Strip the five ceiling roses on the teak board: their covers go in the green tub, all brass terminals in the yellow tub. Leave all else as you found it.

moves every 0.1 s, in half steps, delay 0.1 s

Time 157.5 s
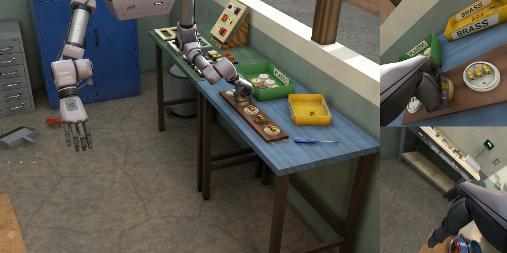C530 R410702585500600500542500409096t515488623i526605624m505606625r484606622l460602603e381683680 L562754749500600500416500446007t515471608i522442609m505457574r489460566l473462560e495698803

Lt503478489i498518488
L498498501m500500497r500500497l500500498
L498494501t503478490i498520488m500500497r500500497l500500498
L498488501t503479489i498520487m500500497l500500498
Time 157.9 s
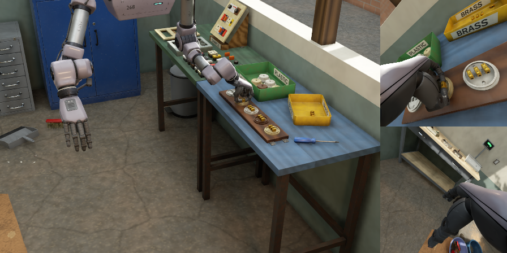C530 R410702585500600500542500409096t515488623i526605624m505606625r484606622l460602603e381683680 L562755749500600500416500446004t515468608i522441609m505457570r489460562l473462556e495698803

L500484500i498520486m500500497r500500497l500500498
L500472500500506500500i499521484m500500497l500499498
L503458501500512500500i498522483m500500497r500499497l500499498
L511452500500516500500
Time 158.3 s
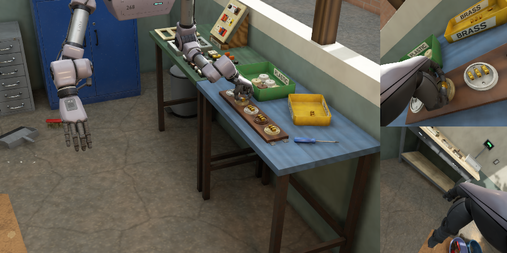C530 R410701585500600500542500409096t515488623i526605624m505606625r484606622l460602603e381683680 L562751749500600500414500449002t514466608i522441611m505457566r489460559l473462554e495698804

L524452496500516500500m500499498r500499498l500499498
L554462489500516500500
L584478483500514500500
L606490478500514500500m500499499r500499499l500499499
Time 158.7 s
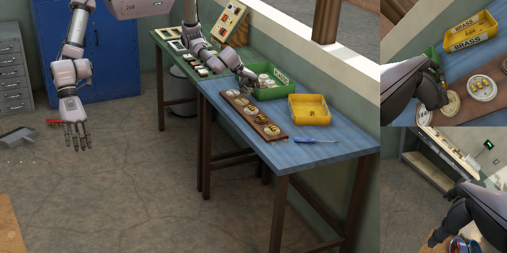C530 R410701585500600500542500409096t515488623i526605624m505606625r484606622l460602603e381683680 L570742748500600500409500459003t514466608i522441611m505456564r488458556l472461552e502697808

L612496477500514500500
L614498476500514500500
L616500475499516498500
L616500475497516499500
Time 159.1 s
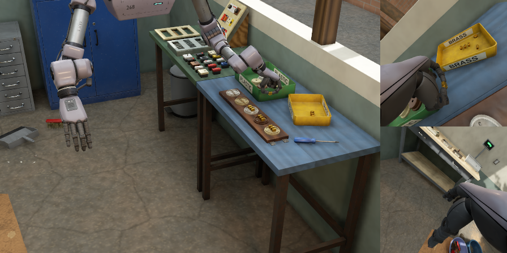C530 R410702585500600500542500409096t515488623i526605624m505606625r484606622l460602603e381683680 L595741742499600501405499469003t514466608i522441611m505455563r488457555l472460551e527693807

L614500476499516498500
L619498476499518498500
L618500475499522498500
L616506475499532498500
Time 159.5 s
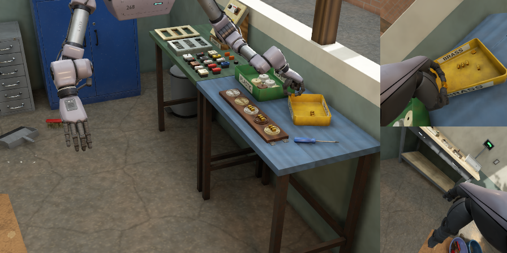C530 R410701585500600500542500409096t515488623i526605624m505606625r484606622l460602603e381683680 L620741737499600500402499482003t514466608i522441611m505455563r488457555l472460551e543687800

L604518478499538498500
L572542486499530498500
L538564492499518498500
L508570494t505481490i498522482
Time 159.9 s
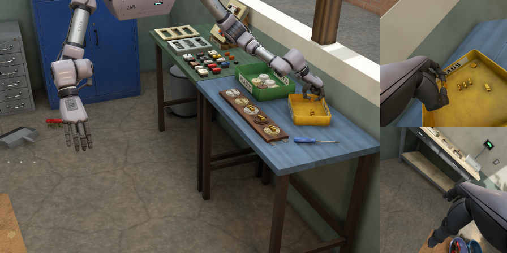C530 R410702585500600500542500409096t515488623i526605624m505606625r484606622l460602603e381683680 L639747734499600500400499504003t514466608i522441611m505455563r488457555l472460551e552683788

L497558497
L496542500
L497526499
hold
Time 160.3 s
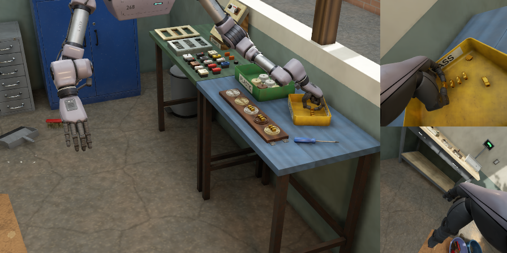C530 R410702585500600500542500409096t515488623i526605624m505606625r484606622l460602603e381683680 L640758733500600500400500506004t514467608i522441611m505455563r488457555l472460551e550686779

L499504498
hold
hold
Lt504485493i499518487
Lt501495498i499507496
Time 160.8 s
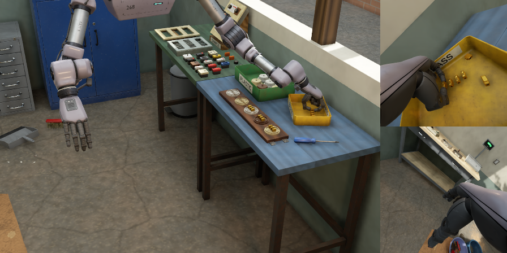C530 R410702585500600500542500409096t515488623i526605624m505606625r484606622l460602603e381683680 L640758733500600500400500506004t514467608i522441611m505455563r488457555l472460551e550686779

Lt500501500i500499500
L500498500500498500500
L500486500t500501500i500499500
L500472500t500501500i500499500
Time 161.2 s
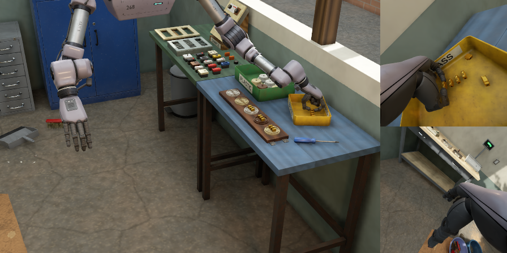C530 R410701585500600500542500409096t515488623i526605624m505606625r484606622l460602603e381683680 L640758733500600500400500505006t514468608i522439611m505455563r488457555l472460551e550686779

L500452500t500503500i500497500
L496438502500498500500t501506500i501493499m500501503r500501503l500501502
L470436500501484502500t501504500i500495499m500500506r500502506l500501504
L439440501501470502500i500498499m500500506r500503507l500501504
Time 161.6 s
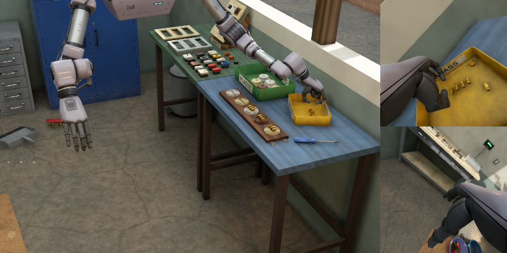C530 R410702585500600500542500409096t515488623i526605624m505606625r484606622l460602603e381683680 L639747733500600500400500503013t515473608i523434610m505456565r488458557l472460552e552684785

L404466501500468500500t501499500m500500506r500501506l500501505
L380488500500470500500i500501500m500501505r500500504l500501504
L367502501501476502500i500501500m500501504r500500503l500501504
L371502500501482502500
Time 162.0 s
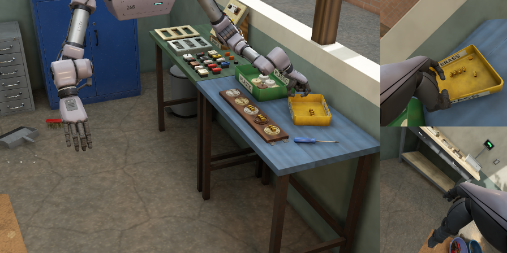C530 R410702585500600500542500409096t515488623i526605624m505606625r484606622l460602603e381683680 L617740733501600500402501480012t516472608i523434610m505456573r489460565l473462558e544688794

L372502502501482502500r500500501
L367502501501482502500
L369504501501484502500
L373508499501484502500
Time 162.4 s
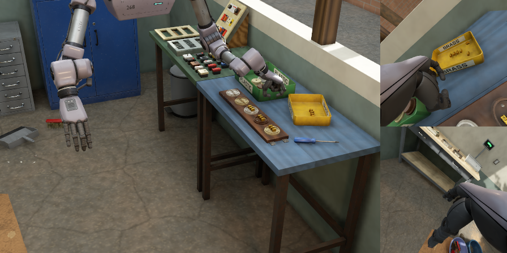C530 R410702585500600500542500409096t515488623i526605624m505606625r484606622l460602603e381683680 L589740734501600500405501468012t516472608i523434610m505456574r489460566l473462560e525696796

L393520499501482502500
L412536499501478502500
L452550499501476502500
L482554499500476500500
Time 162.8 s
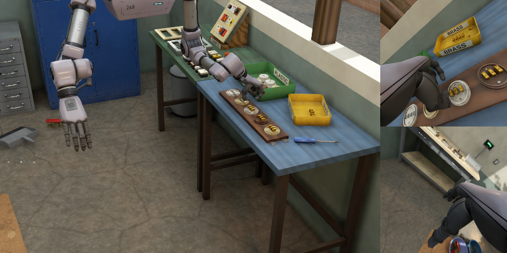C530 R410701585500600500542500409096t515488623i526605624m505606625r484606622l460602603e381683680 L568746734500600500411500454012t516472608i523434610m505456574r489460566l473462560e502701791

L500542500500484500500
L502526499
L500512500
L500504500
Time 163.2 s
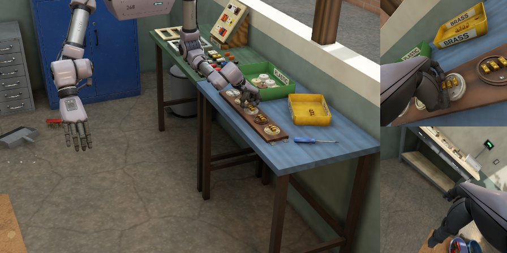C530 R410702585500600500542500409096t515488623i526605624m505606625r484606622l460602603e381683680 L568754734500600500416500446012t516472608i523434610m505456574r489460566l473462560e500702788

hold
hold
L500504500t500497500i500504500
L500508500t500496500i500505500
L500508500i500505500
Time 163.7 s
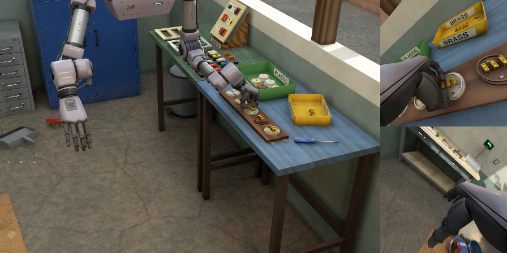C530 R410702585500600500542500409096t515488623i526605624m505606625r484606622l460602603e381683680 L568754734500600500416500446009t516471608i522437610m505456574r489460566l473462560e500702788

Lt500502500i500505500
Li500504501
Lt500501500i500499500
Lt501492497i500506496m500500499r500500499l500500499
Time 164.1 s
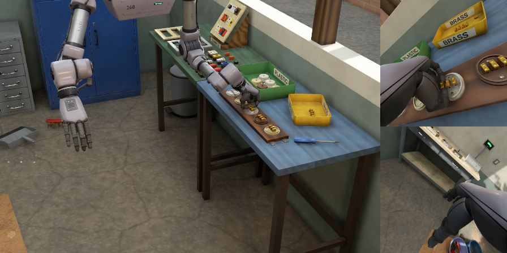C530 R410702585500600500542500409096t515488623i526605624m505606625r484606622l460602603e381683680 L568755734500600500416500446007t516471608i522442609m505456574r489460566l473462560e500702787

Lt502483493i499513492m500500497r500500497l500500497
Lt503478490i499519488
Lm500500497r500500497l500500498
L498498501t503478489i498520487m500500497r500500497l500500498
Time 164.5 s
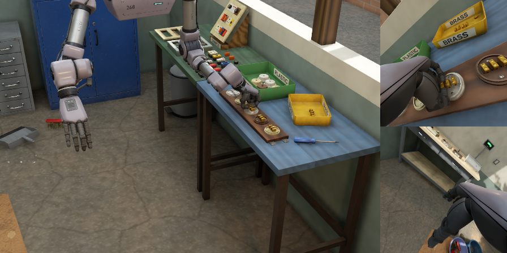C530 R410702585500600500542500409096t515488623i526605624m505606625r484606622l460602603e381683680 L568755733500600500416500446004t516468608i522442609m505456571r489460563l473462557e500702787

L498494501m500500497r500500497l500500498
L498488501t503480489i499519487m500500497r500500497l500500498
L498482501t503480489i498520486m500500497r500499497l500499498
L499470503500506500500t503479488i498522484m500500497r500499497l500499498
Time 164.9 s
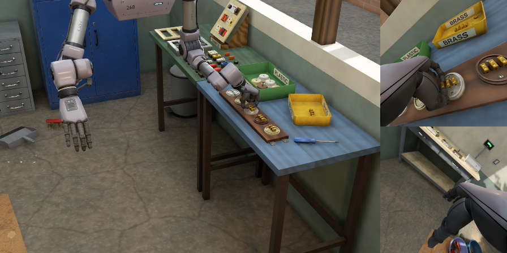C530 R410701585500600500542500409096t515488623i526605624m505606625r484606622l460602603e381683680 L567754733500600500416500446003t515467608i522441611m505456567r489460559l473462554e500702787

L503456503500512500500i498523482m500500497l500499498
L514454503498516501500t504485492i499519486m500500497r500499498l500499498
L530452500498518501500t503489495i499515490r500499498l500499498
L563464503500516500500t503493496i499512492m500499498l500499498
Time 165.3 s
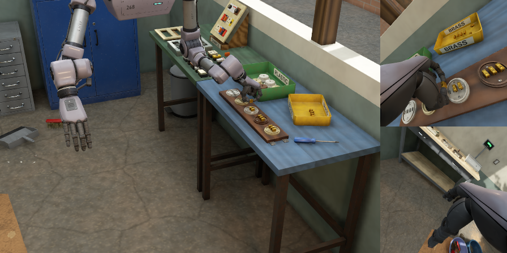C530 R410701585500600500542500409096t515488623i526605624m505606625r484606622l460602603e381683680 L569745734500600500411499455003t515467608i522441611m505456563r488458556l472461552e501701790

L594478505500514500500r500498499
L616490506500516500500m500499500
L621496506500516500500t502489496i499513492r500499500
L623500507500518500500t502486494i499515490
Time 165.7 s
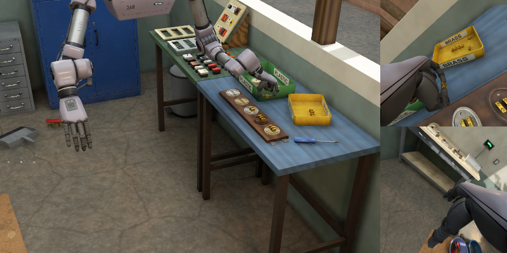C530 R410702585500600500542500409096t515488623i526605624m505606625r484606622l460602603e381683680 L593741735499600500406499467004t515468608i522442610m505455562r488456555l472460550e526696797

L623500507499518498500t503484493i499517489
L628500507499520498500t504482492i499518487
L628500507499522498500t504480490i499520485
L623504507499528498500t504479489i498521484
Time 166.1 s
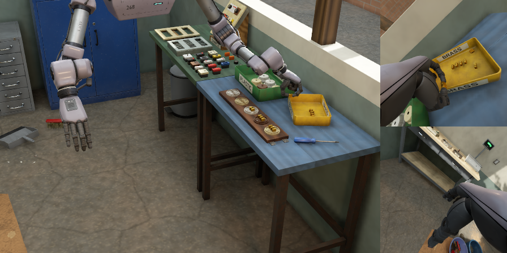C530 R410702585500600500542500409096t515488623i526605624m505606625r484606622l460602603e381683680 L617741736499600500402499479004t515468608i522442610m505455562r488457555l472460550e541689798

L614512507499536498500
L587538505499534498500
L549562502499526498500
L517570499
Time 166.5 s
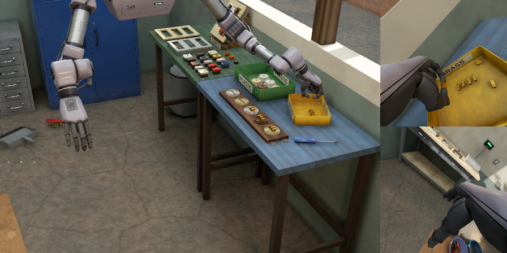C530 R410702585500600500542500409096t515488623i526605624m505606625r484606622l460602603e381683680 L640748738499600500400499504004t515468608i522442610m505455562r488457555l472460550e553683790

L502562499499504498500
L497544499
L496528500t504481491i499520485
L497512499t503486494i499516489m500500499
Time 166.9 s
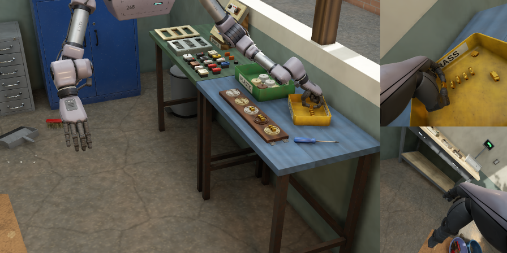C530 R410701585500600500542500409096t515488623i526605624m505606625r484606622l460602603e381683680 L640758738499600500400499506004t515468608i522442610m505455562r488457555l472460550e551685784

Lt502490497i499512492l500499500
Lt502491497i499511493
hold
Lt502493498i500509495
Lt501498499i500503498
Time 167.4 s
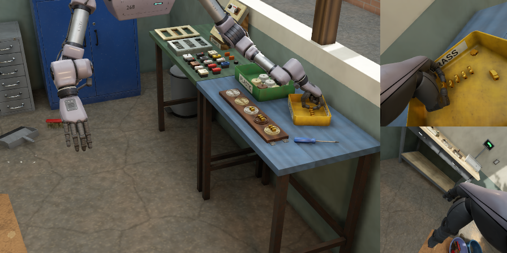C530 R410702585500600500542500409096t515488623i526605624m505606625r484606622l460602603e381683680 L640758738500600500400500506004t515468608i522442610m505455562r488457555l472459550e550685784

Lt500501500i500499500
hold
L500498500500498500500t500501500i500499500
L500488500t500501500i500499500
